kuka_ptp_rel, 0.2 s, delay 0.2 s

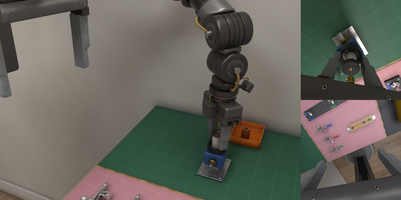R joints 148 -11 -132 96 -28 51 -155, 456 31 403, 0 0 -100, 0 -100 0, 110. L joints 96 53 -121 88 -64 5 1, 515 466 92, 0 0 -100, 84 -55 0, 45. Torso joints 801. Camera 797 -192 553, -54 71 -45, 79 61 0

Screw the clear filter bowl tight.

R: PTP_REL {A1 0.10, A2 -0.02, A3 0.02, A4 -0.12, A5 -0.02, A6 0.20, A7 -0.02}
L: PTP_REL {A1 1.27, A2 -0.48, A3 -2.24, A4 0.30, A5 1.22, A6 0.66, A7 -24.96}
L: GRIP(33.2)
SET_torso({t1 -1.2})
